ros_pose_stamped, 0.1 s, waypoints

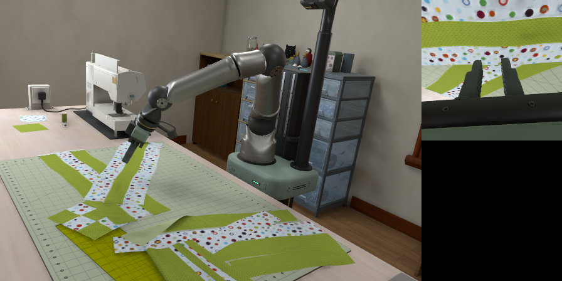R 620 -1 79, 32 -30 -90, 58 81 -7, 25. Camera 1086 1019 497, -59 -75 -29, -80 59 10
pose: {position: {x: 0.6197, y: -0.0012, z: 0.0791}, orientation: {x: 0.292, y: 0.930, z: -0.099, w: 0.202}}
gripper: {position: 0.0247}

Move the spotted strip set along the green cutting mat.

pose: {position: {x: 0.6654, y: 0.0651, z: 0.0761}, orientation: {x: 0.292, y: 0.928, z: -0.091, w: 0.211}}
